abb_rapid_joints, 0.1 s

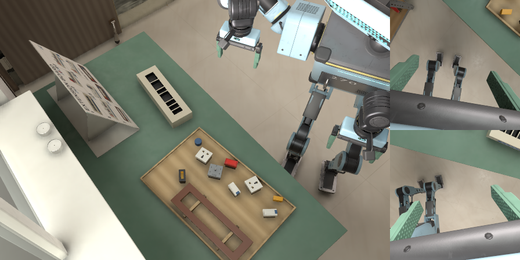R joints 51 123 12 119 -45 100 -149, 309 -391 323, 0 0 -100, 0 -100 0, 110. L joints 148 15 -88 91 -65 97 -102, 462 17 259, 0 0 -100, 0 -100 0, 110. Torso joints 338. Base. Camera 1083 -146 1204, -46 -25 -85, -42 91 -4
T_ROB_R: MoveAbsJ [50.9,123.4,12.1,119.0,-45.5,99.9,-149.1], vmax, fine, tool0;
T_ROB_R: g_MoveTo 110.0;
T_ROB_L: MoveAbsJ [147.6,14.7,-88.4,90.7,-64.8,97.4,-101.9], vmax, fine, tool0;
T_ROB_L: g_MoveTo 110.0;
Set_torso [338.5];
Set_base [0.0,0.0,0.0];

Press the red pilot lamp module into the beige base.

T_ROB_R: MoveAbsJ [51.2,123.4,12.0,119.2,-45.4,100.0,-149.0], vmax, fine, tool0;
T_ROB_L: MoveAbsJ [147.7,14.8,-88.4,90.9,-64.8,97.4,-101.8], vmax, fine, tool0;
Set_base [15.8,2.6,5.9];
